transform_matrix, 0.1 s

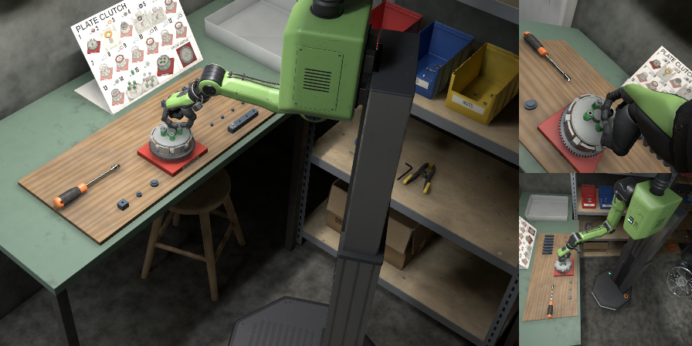R 458 -233 963, -1 0 -100, 97 -23 -1, 0, tips 13 36 106, 25 54 108, 7 45 70, -10 41 63. Base. Camera -66 1304 2317, 13 -71 -69, -98 -21 4
matrix: 0.233 0.972 -0.005 0.458 0.972 -0.233 0.000 -0.233 -0.001 -0.005 -1.000 0.963; gripper: 0.000; thumb: 0.013 0.036 0.106; index: 0.025 0.054 0.108; middle: 0.007 0.045 0.070; ring: -0.010 0.041 0.063
base: 0.000 0.000 0.000

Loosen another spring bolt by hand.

matrix: 0.233 0.972 -0.006 0.458 0.972 -0.233 0.000 -0.234 -0.002 -0.006 -1.000 0.962; thumb: 0.008 0.035 0.106; index: 0.027 0.055 0.108; middle: 0.007 0.045 0.069
